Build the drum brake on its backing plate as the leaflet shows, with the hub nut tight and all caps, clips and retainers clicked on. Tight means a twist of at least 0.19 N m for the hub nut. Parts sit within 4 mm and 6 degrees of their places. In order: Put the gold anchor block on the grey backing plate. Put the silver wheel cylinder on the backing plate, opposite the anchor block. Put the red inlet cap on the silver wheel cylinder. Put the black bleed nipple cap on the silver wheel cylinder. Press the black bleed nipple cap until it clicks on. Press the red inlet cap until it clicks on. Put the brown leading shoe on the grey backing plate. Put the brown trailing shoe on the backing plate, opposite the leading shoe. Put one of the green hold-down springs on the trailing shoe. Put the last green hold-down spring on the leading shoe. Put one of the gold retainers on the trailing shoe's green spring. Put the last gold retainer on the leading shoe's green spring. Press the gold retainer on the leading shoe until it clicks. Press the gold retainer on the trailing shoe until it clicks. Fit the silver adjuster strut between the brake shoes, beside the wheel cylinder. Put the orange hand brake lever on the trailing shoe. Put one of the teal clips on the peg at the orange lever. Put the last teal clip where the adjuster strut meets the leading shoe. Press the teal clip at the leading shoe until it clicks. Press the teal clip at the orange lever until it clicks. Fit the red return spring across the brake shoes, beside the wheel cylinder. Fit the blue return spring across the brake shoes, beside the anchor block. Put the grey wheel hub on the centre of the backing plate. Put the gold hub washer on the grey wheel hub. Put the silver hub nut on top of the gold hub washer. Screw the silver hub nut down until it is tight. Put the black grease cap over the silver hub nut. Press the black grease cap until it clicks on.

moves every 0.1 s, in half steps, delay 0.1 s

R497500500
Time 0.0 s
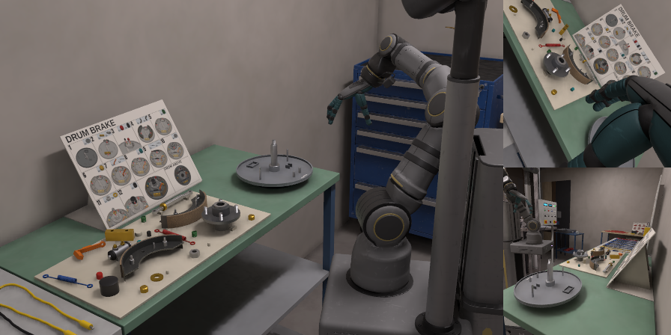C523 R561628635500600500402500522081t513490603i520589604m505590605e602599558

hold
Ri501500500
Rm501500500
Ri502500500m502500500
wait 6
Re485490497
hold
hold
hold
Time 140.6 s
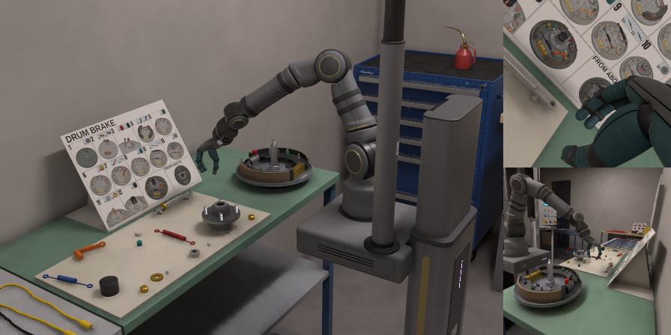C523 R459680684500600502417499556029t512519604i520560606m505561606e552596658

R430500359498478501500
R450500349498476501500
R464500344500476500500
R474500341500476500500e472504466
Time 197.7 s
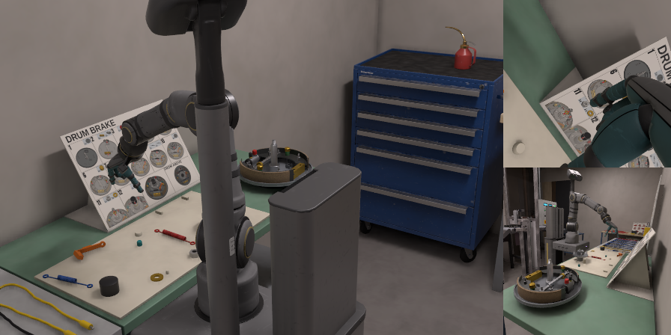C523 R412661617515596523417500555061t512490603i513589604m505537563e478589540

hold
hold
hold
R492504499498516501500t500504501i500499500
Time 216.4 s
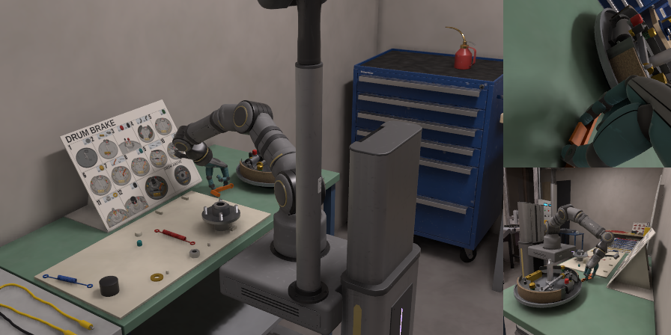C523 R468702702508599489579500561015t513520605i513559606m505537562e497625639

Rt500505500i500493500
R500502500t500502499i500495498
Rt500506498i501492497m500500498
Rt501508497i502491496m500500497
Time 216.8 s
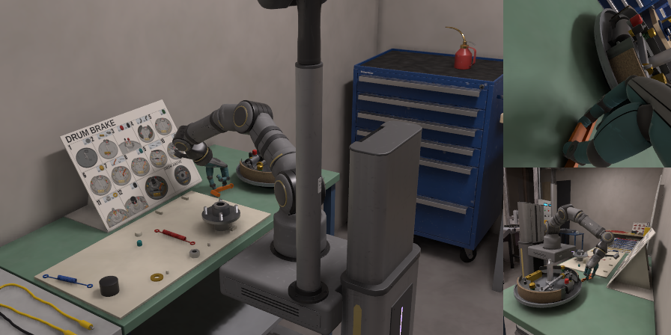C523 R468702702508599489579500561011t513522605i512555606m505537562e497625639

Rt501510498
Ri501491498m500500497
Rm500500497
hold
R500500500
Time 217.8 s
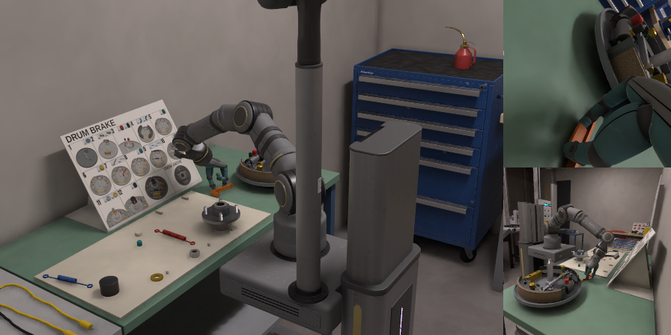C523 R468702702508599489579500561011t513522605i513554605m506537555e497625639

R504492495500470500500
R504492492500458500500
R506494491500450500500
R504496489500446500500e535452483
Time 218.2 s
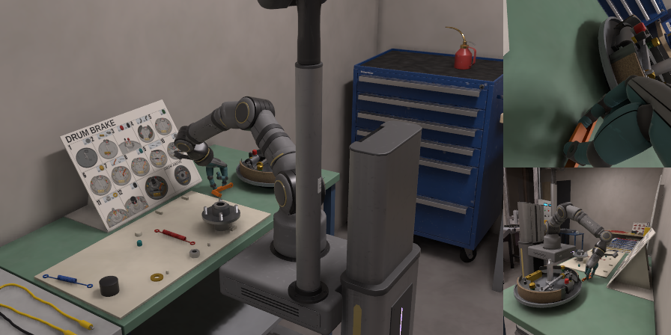C523 R468702702510599490571500570011t513522605i513554606m506537553e499621638

R507498490500446500500
R507498490501444502500
R507498490500444500500
R506498488498444501500
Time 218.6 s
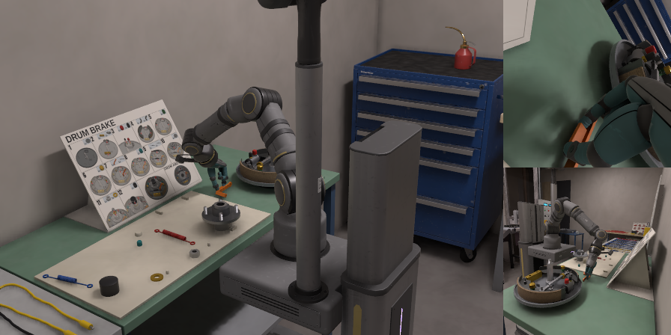C523 R469701700512599493549500587011t513522605i513554606m506537553e504614635

R506498488498446501500
R506498488498446501500
R506500488500446500500
R507500490500446500500
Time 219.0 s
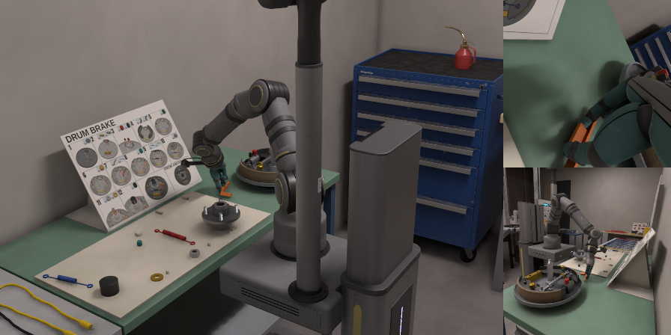C523 R470701698513599497522500597011t513522605i513554606m506537553e508609632

R507500490501444502500
R507500490501444502500e533478485
R506502488498444501500
R504504489498452501500
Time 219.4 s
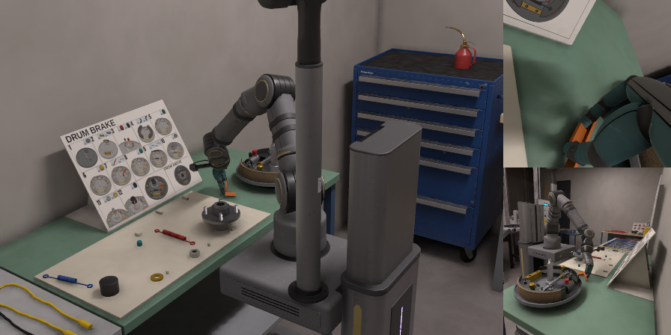C523 R471701697514599501494500600011t513522605i513554606m506537553e512604629

R504506492500464500500
R504506495500476500500
hold
hold
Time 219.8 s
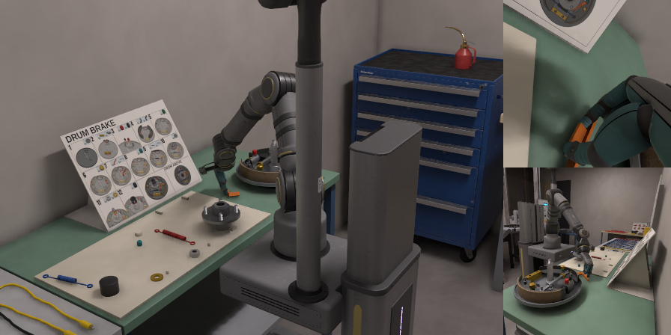C523 R471702696513599504472500596011t513522605i513554606m506537553e516603628

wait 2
Rt501507498i501494498
Rt500502500i500498500
Rt500499500i500501500
Rt500498500i500501500
Rt500498500i500502500
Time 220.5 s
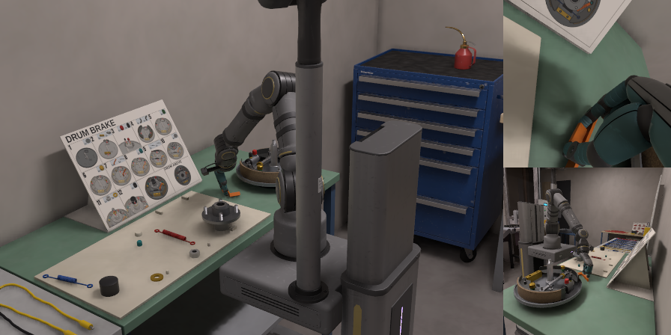C523 R472702696513599504470500595013t513521605i512556606m506537553e516603628

Rt500498500i500502500
Rt500495500i500506500m500500501
Rt500496500m500499505
Rm500499506
Rt500499500m500499506
Rm500500505
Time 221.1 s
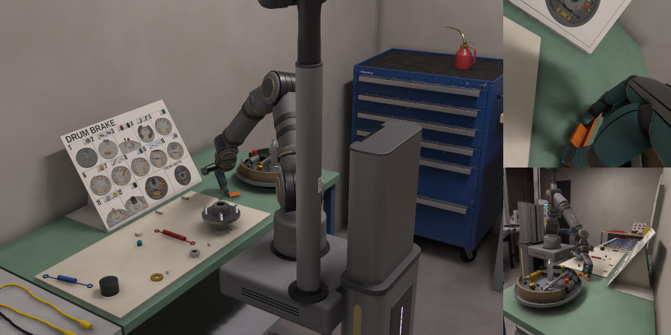C523 R472702696513599504470500595020t512517605i512562606m506536557e516603628

hold
R500500500500500497500
R499500498505500486500
R496500498509500473500
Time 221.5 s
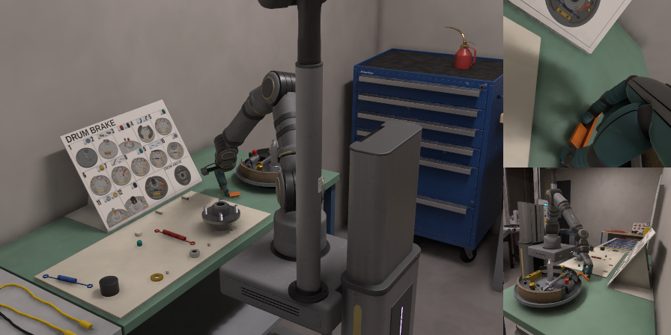C523 R472702696513599504470500595021t512516605i512562606m506536562e516603628

R494500495512500460500
R492500496513500455500
R492502496515500453500
R493502498515500453500
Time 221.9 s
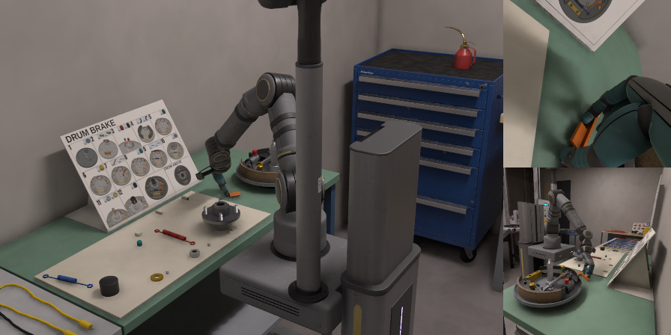C523 R472702695529595509470500595021t512516605i512562606m506536562e512604628

R493504498515500453500
R493502498515498453500
R493504498516498452500
R493504498516500452500
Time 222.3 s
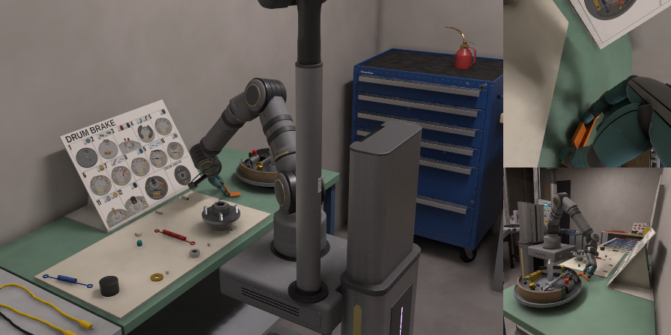C523 R471702695550585516470500595021t512516605i512562606m506536562e505608630

R493506498516500452500
R494506499515500453500
hold
R499502498507500480500
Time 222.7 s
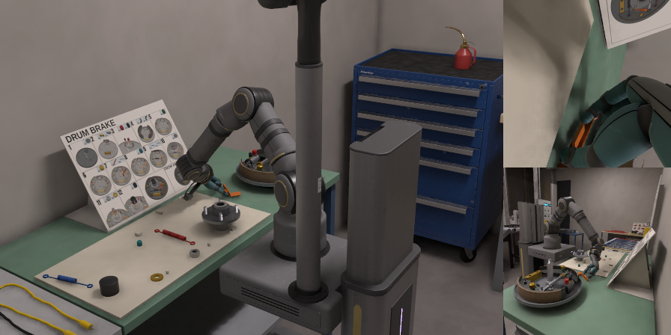C523 R471703695569569522470500595021t512516605i512562606m506536562e497614631

R499500498503500490500e495512506
R500500500
hold
hold
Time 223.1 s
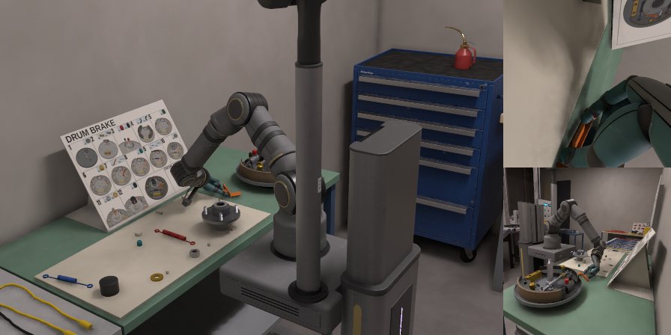C523 R471703695575562524470500595021t512516605i512562606m506536562e494617632

hold
Rt500504500i500495500
Rt500506500i500493500
hold
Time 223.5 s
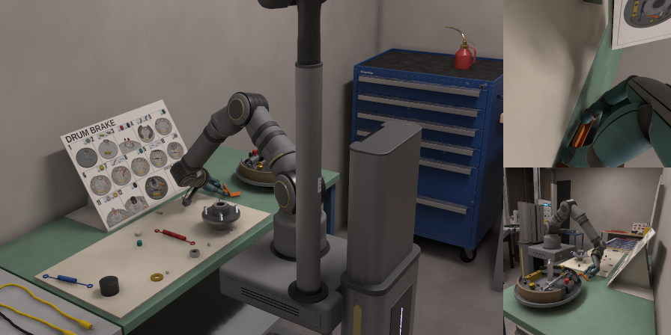C523 R471703695575561524470500595018t513518605i512560606m506536562e494617632

Rt500505500i500493500
Rt500505500i501493500
Rt500501499i500497499
Rt500505499i501494498m499500499
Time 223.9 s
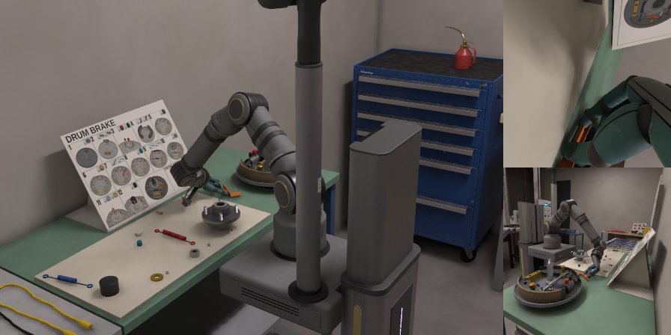C523 R471703695575561524470500595011t513522605i512555606m506536562e494617632

Rt501507498i501493497m500500497
Rt501508498i501493498
Rm500500497
Rm500500497
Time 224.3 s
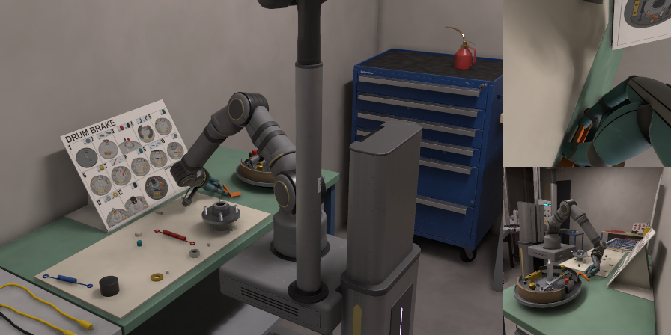C523 R471703695575561524470500595011t513522604i513554605m506536559e494617632

hold
hold
R500484500m500500498
R501468502
R501448502
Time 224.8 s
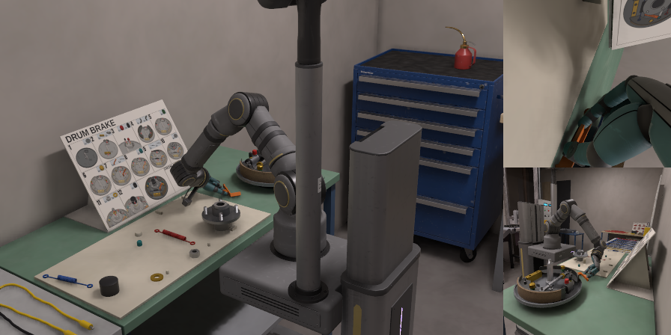C523 R471702695575561524470500595011t513522604i513554605m506536556e494617632

R501436502
R500430500
R500430500
R500448500
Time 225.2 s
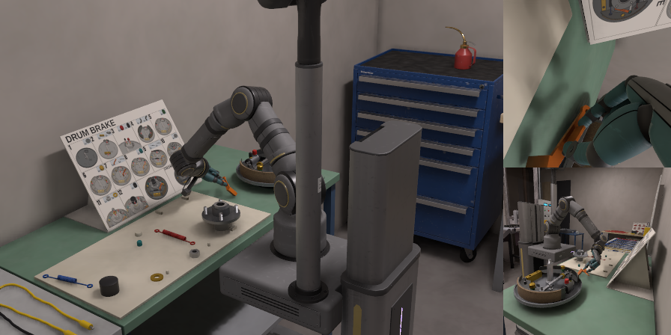C523 R471693695575562524469500595011t514522604i513554605m506536556e497612629

R500468500
hold
hold
hold
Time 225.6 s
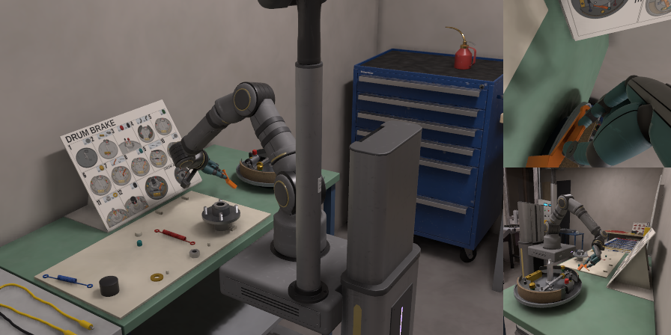C523 R471688695575562524470500595011t513522604i513554605m506536556e498609627

hold
R512486509498498504500
R525470519496498511500
R544448534493496520500t499507499m500501499
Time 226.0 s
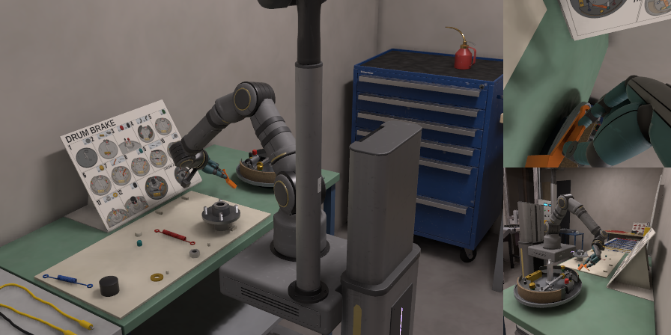C523 R472687695575562524469500595011t514522604i513554605m506536556e498609627

R558432546491494527500
R568422559489492531500
R573418565487490533500
R578420569487490535500
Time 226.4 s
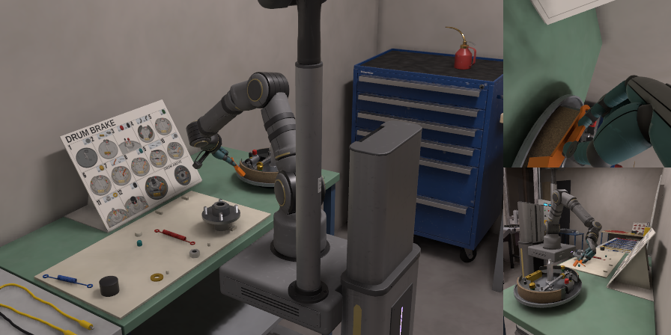C523 R479678702565572522466501594011t513522605i513554605m506537555e507602623

R582422568487490535500
R588426566486490538500
R593426565486490538500e573488490
R594428567485488539500
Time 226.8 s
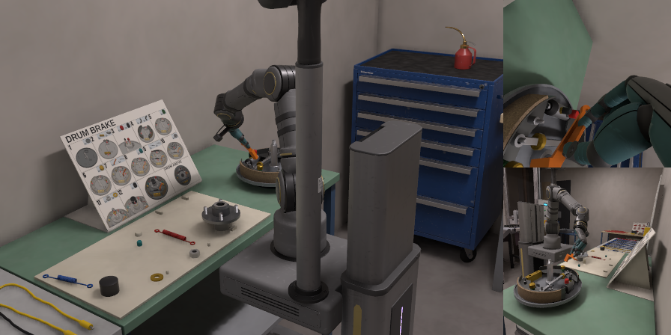C523 R491668712550585519462502592011t513522605i513554605m506537555e517596619

R593428570485488539500
R593436572482488539500
R594450574482488539500
R593484572482488539500
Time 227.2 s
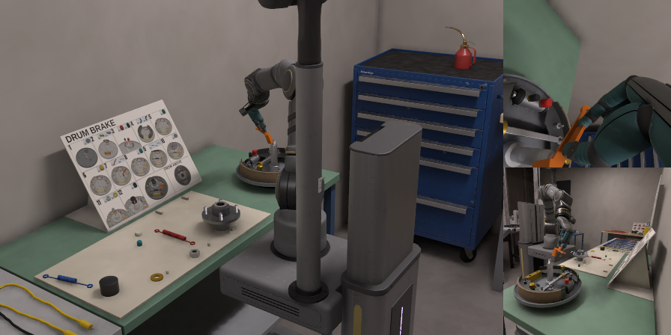C523 R505658722531594513456502590011t513522605i513554605m506537555e529597620

R588520569482488536500
R574560557486490531500
R557588545488494524500
R543602533491496517500
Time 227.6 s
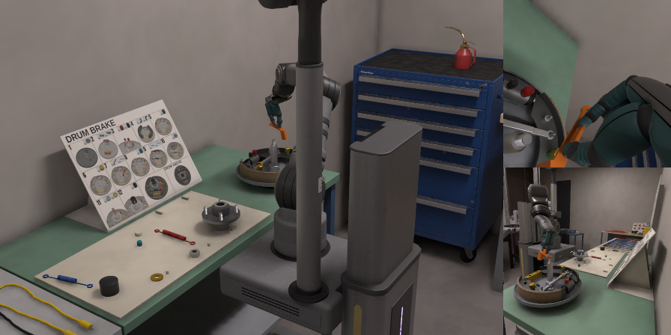C523 R517661731513599505451502587011t512522605i513554605m506537555e540607630

R531602524493496513500
R521588517
R513570510
R506544505500500503500
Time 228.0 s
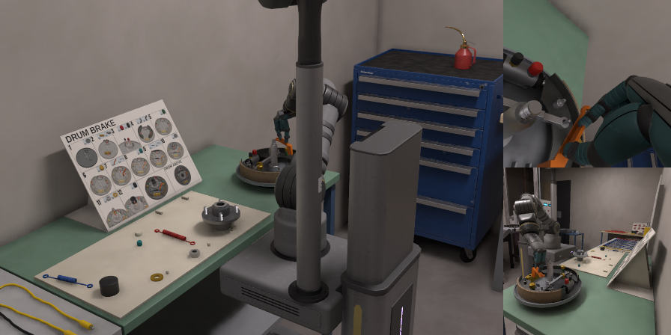C523 R521676735506600501449502586011t512522605i513554605m506537555e546616636

R503524500
hold
hold
hold
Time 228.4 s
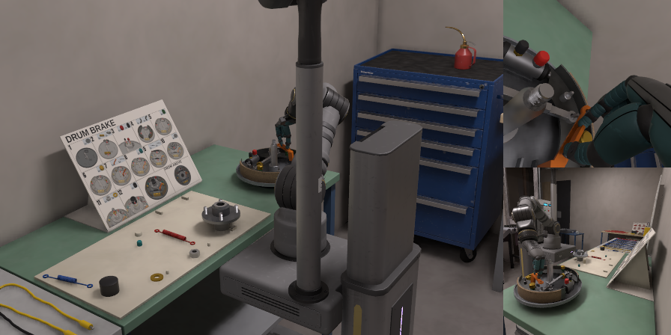C523 R522680736505600501449501586011t512522605i513554605m506537555e547619638

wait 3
R497498500
hold
hold
R497498500495502506500
R498498501490506513500
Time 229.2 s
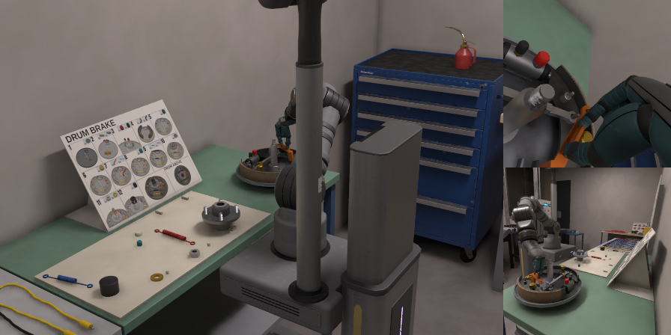C523 R522680735505600501449501586011t512522605i513554605m506537555e547619638

R497498502485510519500
R497500502483510521500
R497498502488508517500
hold
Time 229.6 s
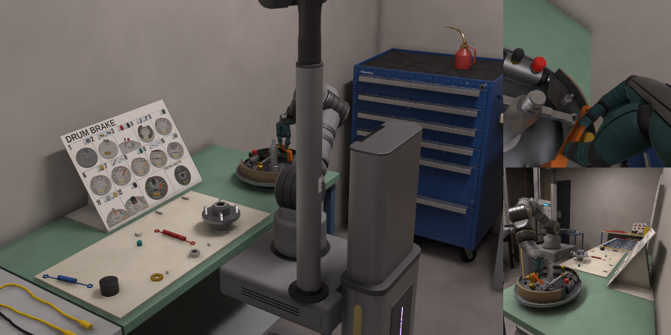C523 R521680736496600494453503588011t512522605i513554605m506537555e547621639

hold
hold
hold
R500502500498500501500t502507498
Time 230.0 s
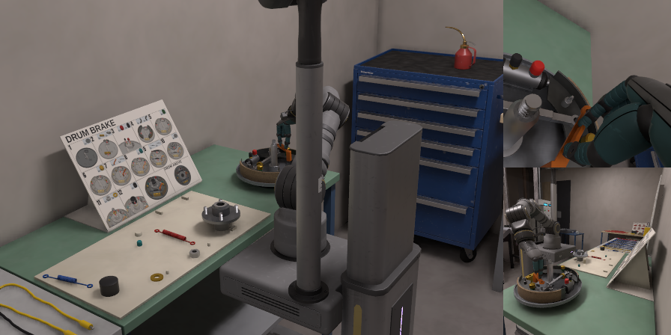C523 R521680736492599492454503589011t512522605i513554605m506537555e547623640

R500506500497500502500
R502508499
R500508500498502504500
R502508499496502505500
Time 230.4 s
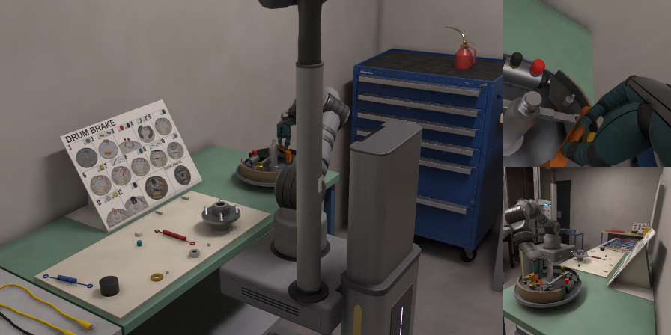C523 R521681736491599491454504589011t513522604i513554605m506537555e548624640

R500510500
R501514502
R500518500
R500518500
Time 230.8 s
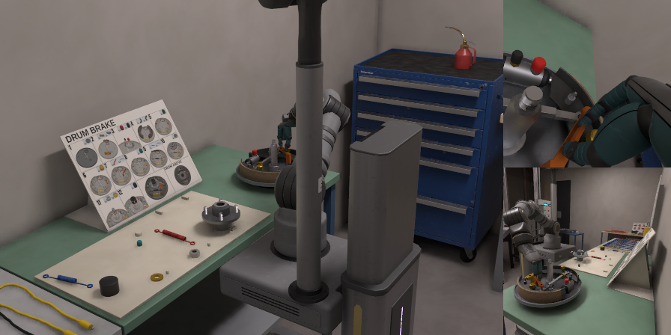C523 R522683736489599490455504589011t513522604i513554605m506537555e548625641

R500516500
R500514500
R500514500e507510502
hold
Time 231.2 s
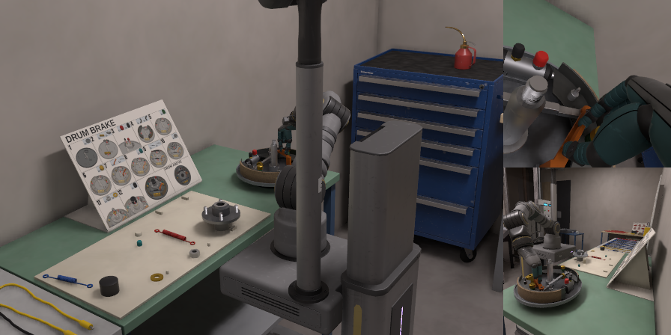C523 R522685736489599490455504589011t513522604i513554605m506537555e548626641

hold
Rt499507499
hold
hold
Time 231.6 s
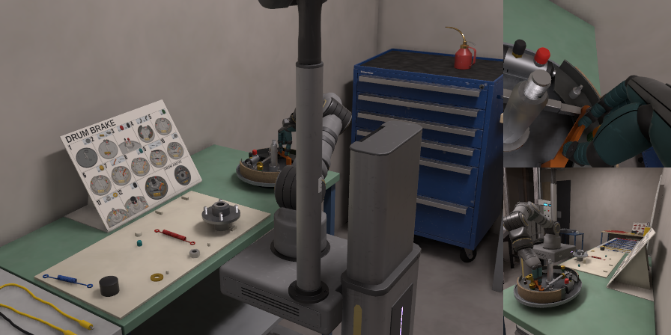C523 R522686736489599490455504589011t513522605i513554605m506537555e549627641

Rt500504499i500497499
R497500500t501500500i500499500
Rt501499500i500501500
Rt501498500i500502500
Rt500498500i500502500
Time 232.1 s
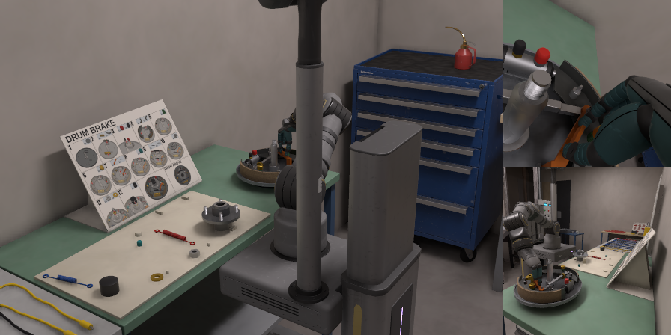C523 R522686736489599490455504589013t513521605i512555606m506537555e549627641

Rt500497500i500503500
Rt500497500i500505500m500500501
Rt500498500m500499504
Rm500500505
Ri500501500m500500505
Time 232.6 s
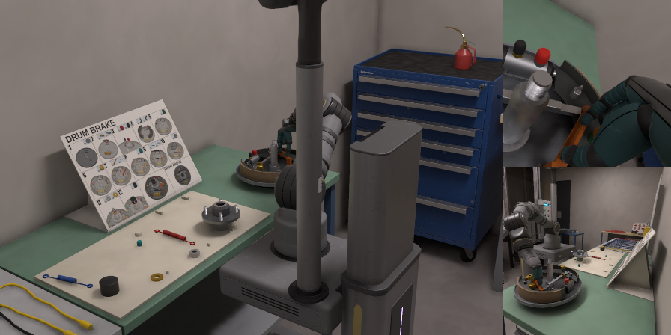C523 R522686736489599490455504589019t513518605i512560605m506537556e549627641

Rm500500504
hold
hold
R495462494t500503500i500498500m500500501
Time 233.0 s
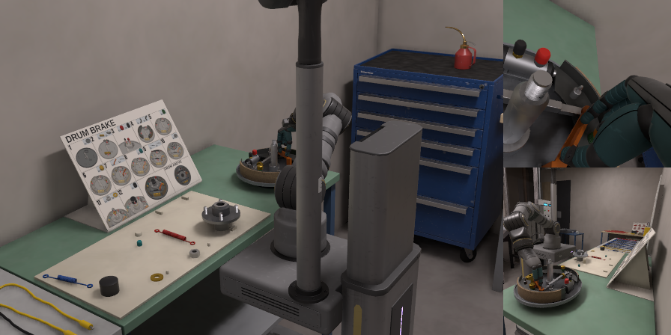C523 R522686736489599490455504589019t513517605i513561605m506537561e549627641

R489422486t501511498i501490498m499500500
R475386471t500503500i500497500m500500501
R458376452t500509498i501492498m499500500
R437398427502500499500t500497501i500502501m500500501
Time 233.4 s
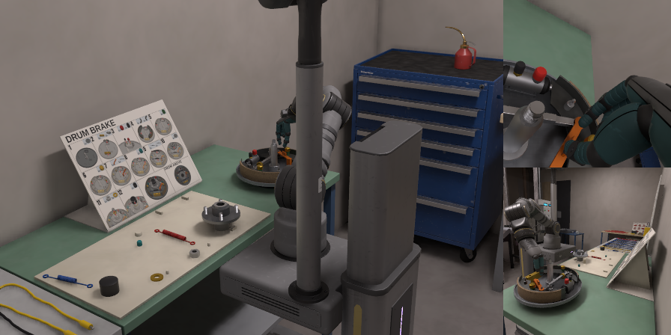C523 R520676733489599490455504589010t513523604i513556605m505536562e549623639

R418432406t500498500
R405470389502500496500e484406414
R396500383e474418417
R386518393502498496500
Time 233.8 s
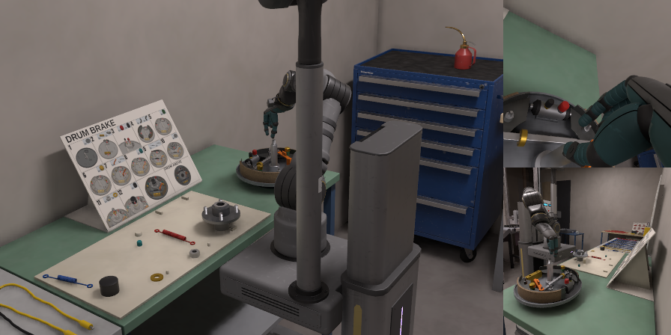C523 R508665720490599492455503589012t513522604i513557606m505536563e547608629

R375526412502498496500
R362530434502498496500
R351528450
R346526457502500496500
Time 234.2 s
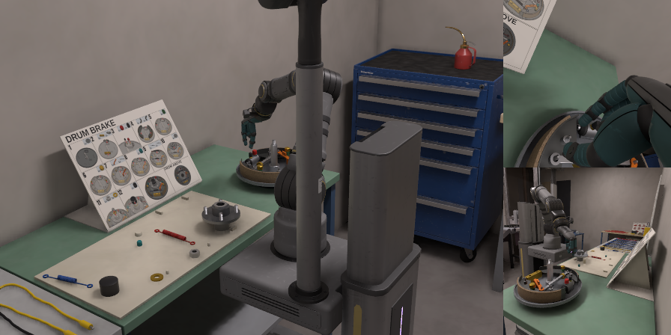C523 R490669707492599493454503589013t513521604i513557606m505536563e540599620

R346524454
R348522445503500498500
R351520437503500498500
R354520428503498498500
